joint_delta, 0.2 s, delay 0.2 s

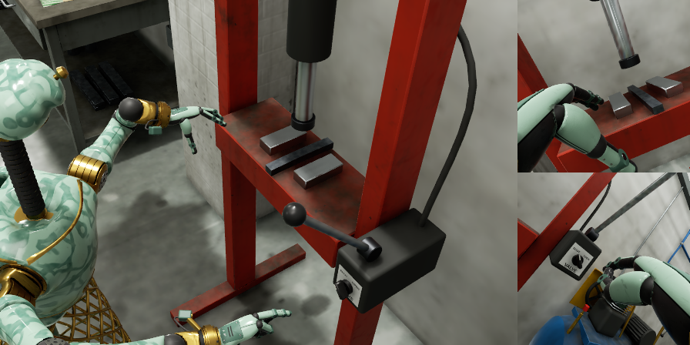R joints 120 37 40 97 -32 27 -21, 565 -98 -9, 60 41 -69, 67 21 71, 0, tips 27 66 79, 24 92 102, 4 34 53. L joints 167 98 71 142 66 106 -96, 327 345 90, 58 -2 -81, -56 -74 -38, 81, tips 13 10 103, 18 -89 104, 3 -89 105. Torso joints 522. Camera 650 -700 981, -13 72 -68, 98 19 1

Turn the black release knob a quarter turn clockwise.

R521292400471667688313500t500500500i500500500m500501501 L501500501501501500500500
